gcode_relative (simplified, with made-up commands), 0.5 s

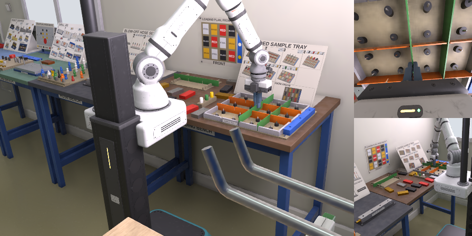R 436 -302 51, 0 0 -100, -3 -100 0, 2. Base. Camera -989 -978 673, 71 58 -40, 61 -79 -6

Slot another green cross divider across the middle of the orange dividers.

G91 G1 X0.3 Y0.2 Z-14.2 A0.0 B0.0 C0.0 S0.3
